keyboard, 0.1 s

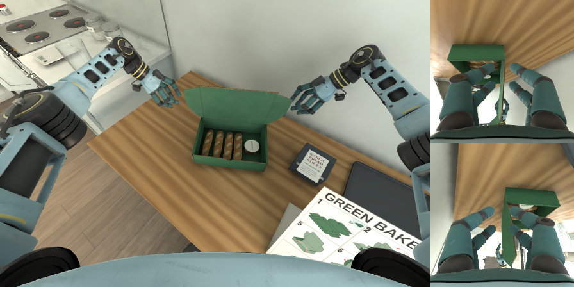R 307 456 477, -54 83 9, -8 6 -100, 24, tips 19 -20 131, 19 20 131, -19 20 131, -19 -20 131. L -161 457 512, 57 82 1, 8 -6 99, 24, tips 19 20 131, 19 -20 131, -19 -20 131, -19 20 131. Base. Head 0 56. Camera 642, 0 83 56, 100 0 0

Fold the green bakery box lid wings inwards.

R> a5 s3 i1 e1 l1 L> d7 i1 j1
